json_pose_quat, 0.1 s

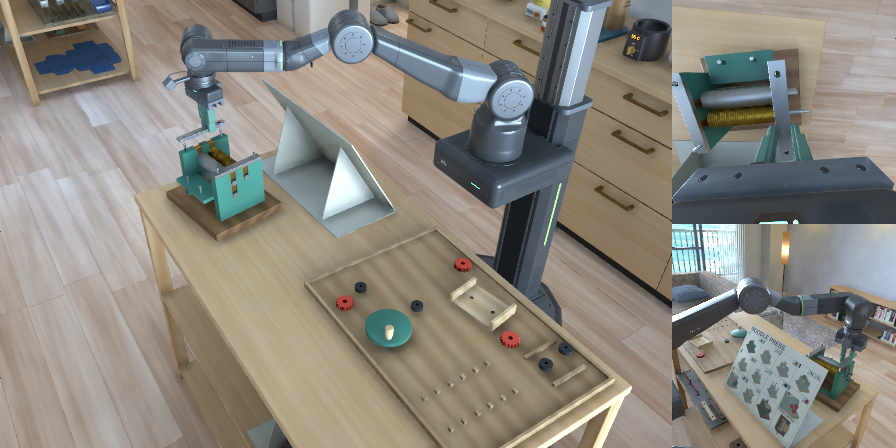R 726 -386 200, 0 0 -100, 16 -99 0, 19. Base. Camera 1235 1060 1073, -41 -66 -63, -85 53 0
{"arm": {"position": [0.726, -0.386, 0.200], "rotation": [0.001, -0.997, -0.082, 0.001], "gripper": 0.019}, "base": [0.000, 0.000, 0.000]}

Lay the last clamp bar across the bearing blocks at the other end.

{"arm": {"position": [0.726, -0.385, 0.199], "gripper": 0.008}}
